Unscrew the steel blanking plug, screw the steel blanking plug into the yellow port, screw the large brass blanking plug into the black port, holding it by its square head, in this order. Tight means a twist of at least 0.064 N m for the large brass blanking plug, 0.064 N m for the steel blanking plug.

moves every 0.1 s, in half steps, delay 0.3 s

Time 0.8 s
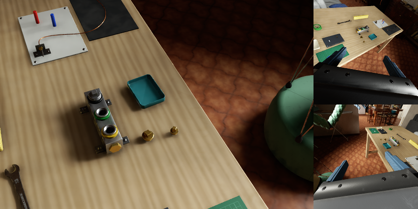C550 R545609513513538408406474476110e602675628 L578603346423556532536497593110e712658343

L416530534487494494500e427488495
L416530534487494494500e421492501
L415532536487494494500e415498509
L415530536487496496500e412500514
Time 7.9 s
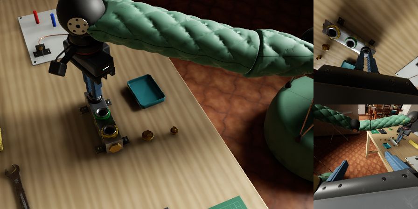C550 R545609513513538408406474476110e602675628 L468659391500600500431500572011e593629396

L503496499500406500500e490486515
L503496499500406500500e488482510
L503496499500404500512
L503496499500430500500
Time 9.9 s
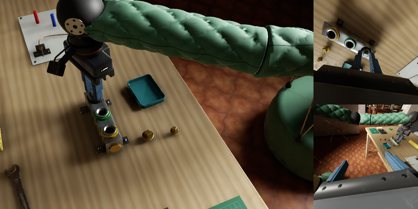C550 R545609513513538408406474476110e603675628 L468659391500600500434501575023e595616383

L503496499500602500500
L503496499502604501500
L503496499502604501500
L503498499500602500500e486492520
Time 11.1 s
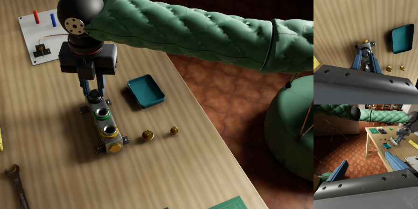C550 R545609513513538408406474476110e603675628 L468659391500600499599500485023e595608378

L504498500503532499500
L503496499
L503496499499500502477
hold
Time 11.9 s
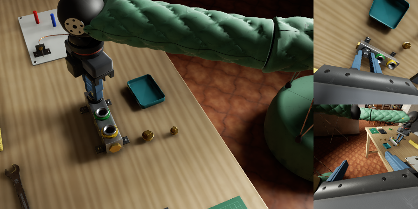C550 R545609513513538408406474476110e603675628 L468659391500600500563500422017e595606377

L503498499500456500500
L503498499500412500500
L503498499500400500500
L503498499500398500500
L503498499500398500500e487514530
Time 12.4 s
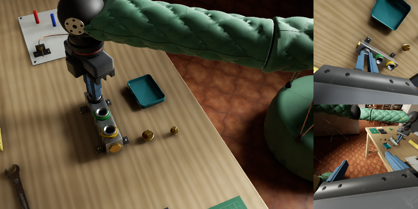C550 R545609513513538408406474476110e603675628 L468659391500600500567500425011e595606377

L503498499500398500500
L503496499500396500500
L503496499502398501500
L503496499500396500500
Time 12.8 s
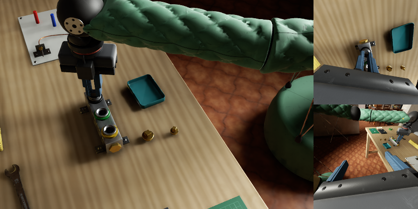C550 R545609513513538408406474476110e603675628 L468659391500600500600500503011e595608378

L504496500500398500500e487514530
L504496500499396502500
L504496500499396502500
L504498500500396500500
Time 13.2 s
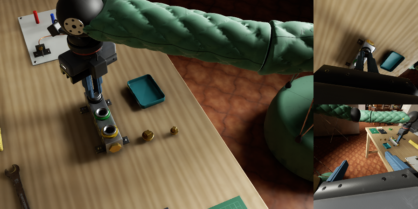C550 R545609513513538408406474476110e602675628 L468659391501600500569500572011e595610380

L504498500500398500500
L504498500500398500500e486514533
L504498500500400500500
L504498500500400500500
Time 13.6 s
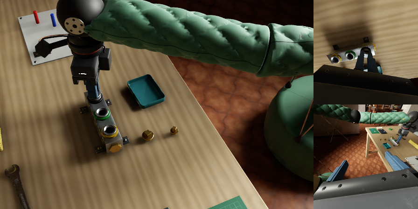C550 R545609513513538408406474476110e602675628 L468659391500600500497500600011e595614381

L504498500500396500500
L504498500500396500500
L504498500500398500500e486510533
L504498500500398500500
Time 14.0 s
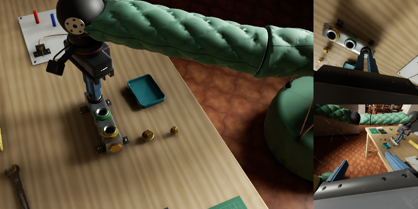C550 R545609513513538408406474476110e602675628 L468659391500600500428500569011e595617383

L504498500500396500500
L504498500499398502500
L504498500500406500512
L503498499500440500500e486502533
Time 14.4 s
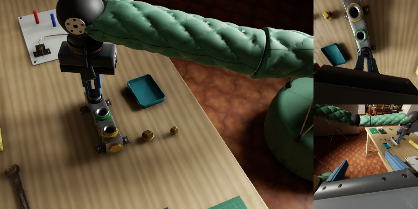C550 R545609513513538408406474476110e602675628 L468659391500600500400500497011e594620386

hold
hold
L503496499500506500500
L503496499500542500500
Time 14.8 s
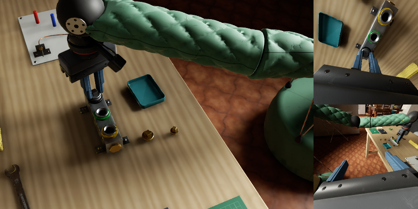C550 R545609513513538408406474476110e602675628 L468659391500600500420500440019e594623389

L503496499502582501500
L503496499502600501500
L504496500500604500500
L504496500500602500500
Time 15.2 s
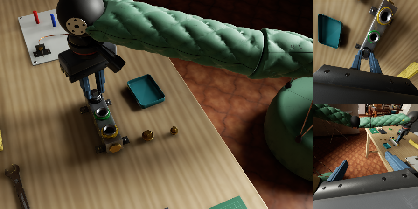C550 R545609513513538408406474476110e603675628 L468659391500600499419500442023e594623388

L503496499500602500500e487480509
L503496499500602500500
L503498499502604501500
L504496497502602501500
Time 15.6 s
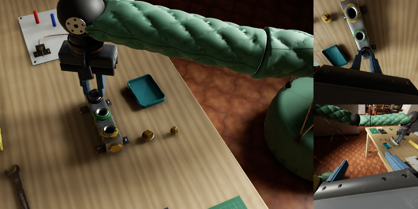C550 R545609513513538408406474476110e603675628 L468659391500600500403500523023e595619385

L504496497500604500500
L503494499500604500500e485484517
L503496499500604500500
L504498502500602500500
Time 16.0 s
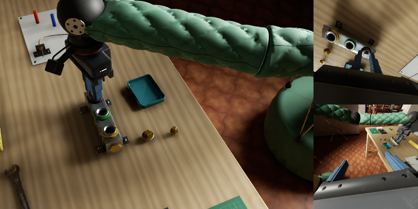C550 R545609513513538408406474476110e602675628 L468659391500600500439500579023e595616382

L503498499500602500500
L503496499502604501500
L504496497502604501500
L503496499500604500500
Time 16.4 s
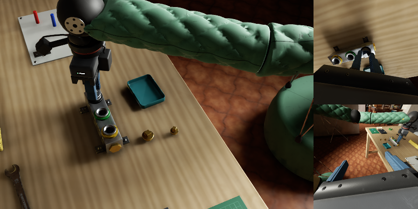C550 R545609513513538408406474476110e603675628 L468659391500600499522501598023e595613381

L504496500500604500500e481492520
L503496499500604500500
L503498499500604500500
L503494499500602500500
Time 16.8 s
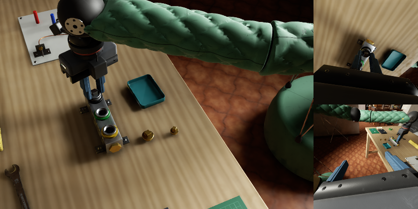C550 R545609513513538408406474476110e603675628 L468659391500600500579500562023e595609379

L504496500500602500500
L504498500501602498500
L503496499501594498500
L503496499500560500500
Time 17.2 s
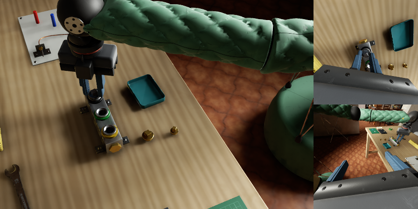C550 R545609513513538408406474476110e603675628 L468659391500600499599500487023e595607378

L504498497500520500500
hold
L502496501502500501477
hold
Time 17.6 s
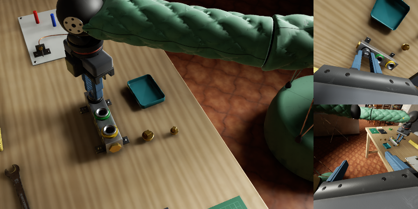C550 R545609513513538408406474476110e603675628 L468659391500600499564499424023e595605377

hold
hold
hold
hold
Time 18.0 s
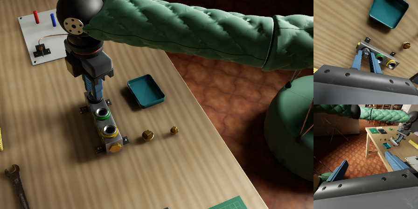C550 R545609513513538408406474476110e603675628 L468659391500600500563500422023e595605377

L503496499500456500500e486512529
L503496499500412500500
L503496499500398500500
L503496499499396502500
L503496499499398502500
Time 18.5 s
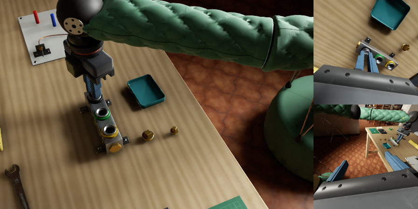C550 R545609513513538408406474476110e603675628 L468659391500600500573500432011e595606377

L503496499500398500500
L503496499500398500500
L504496500500396500500e487516530
L503496499500396500500
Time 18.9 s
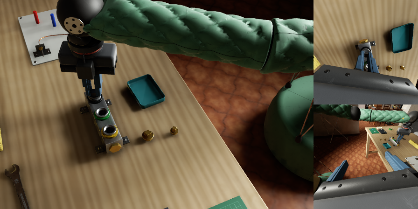C550 R545609513513538408406474476110e603675628 L468659391500600500600500503011e595608378

L503496499500398500500
L503496499499398502500
L503496499499398502500
L503496499500398500500e486512533
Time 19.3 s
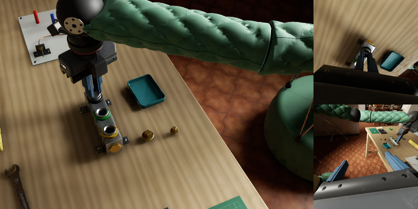C550 R545609513513538408406475476110e602675628 L468659391500600500568500573011e595611380

L503496499500396500500
L503496499499394502500
L503496499499398502500
L503496499500398500500
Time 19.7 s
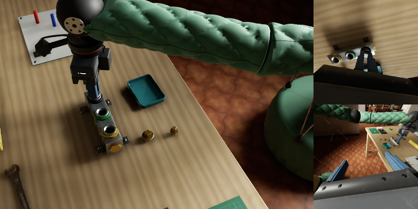C550 R545609513513538408406474476110e603675628 L468658391500600500498500600011e595614381

L503496499500396500500
L503496499499398502500e487512531
L503496499499398502500
L503496499500396500500
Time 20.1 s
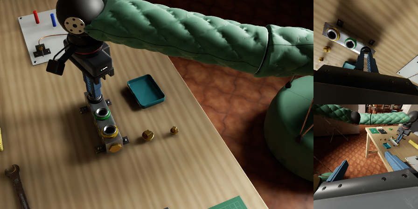C550 R545609513513538408406474476110e603675628 L468658391500600500427500569011e594616383

L503498499502396501500
L504496500499396502500
L503496499500406500512e485508535
L504498500502442501500
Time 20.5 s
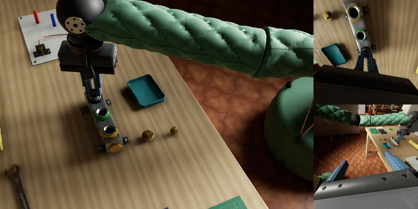C550 R545609513513538408406474476110e603675628 L468658391500600500400500498011e594620386

L504498500500478500500
hold
L503496499500508500500
L503496499502544501500
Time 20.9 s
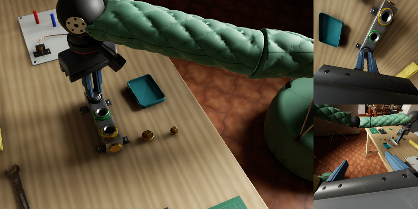C550 R545609513513538408406474476110e602675628 L468658391500600500422500438017e594623388

L503496499502582501500
L503496499500602500500
L503498499500602500500
L503496499500602500500
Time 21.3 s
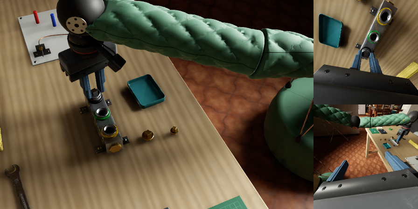C550 R545609513513538408406474476110e602675628 L468658391500600500415500448023e594623388

L503496499500602500500e490482511
L503496499502602501500
L503498499502604501500
L504496497500604500500
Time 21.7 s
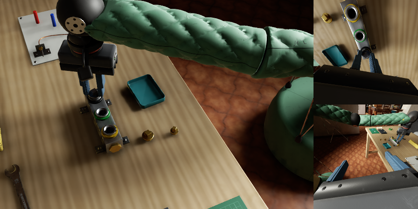C550 R545609513513538408406474476110e602675628 L468658391500600499403500523023e594618385

L504496500500602500500
L504496500500604500500
L503498499500604500500e486486515
L503496499502602501500
